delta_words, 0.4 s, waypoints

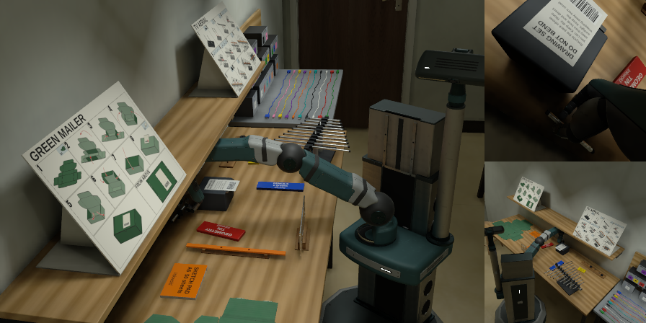R -275 1002 1642, -56 80 21, 75 60 -27, 3, tips 15 34 124, 15 60 125, 6 43 74. Base. Camera 1025, -3 45 89, 100 7 0

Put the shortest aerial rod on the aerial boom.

R left 2 down 2 away 1 tipaway 0 close 3t500505500i501495500m500500499
